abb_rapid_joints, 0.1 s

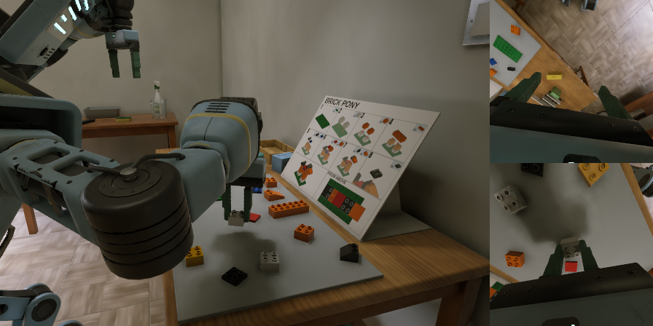R joints 27 86 21 118 92 -102 -1, 396 -473 55, -1 0 -100, -47 88 1, 31. L joints 164 14 -85 76 -57 111 -111, 477 51 334, 0 0 -100, 0 100 0, 110. Torso joints 240. Base. Camera -32 -850 347, 73 61 -30, 64 -77 0
T_ROB_R: MoveAbsJ [27.2,86.1,21.2,118.2,92.5,-102.3,-0.7], vmax, fine, tool0;
T_ROB_R: g_MoveTo 30.6;
T_ROB_L: MoveAbsJ [163.9,14.3,-84.6,75.6,-57.0,111.1,-110.7], vmax, fine, tool0;
T_ROB_L: g_MoveTo 110.0;
Set_torso [239.8];
Set_base [0.0,0.0,0.0];

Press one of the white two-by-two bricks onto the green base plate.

T_ROB_R: MoveAbsJ [18.2,100.8,22.7,117.9,101.0,-88.3,-2.5], vmax, fine, tool0;
T_ROB_R: g_MoveTo 19.2;
T_ROB_L: MoveAbsJ [164.1,14.2,-84.5,75.3,-57.0,111.3,-110.8], vmax, fine, tool0;
Set_torso [238.1];
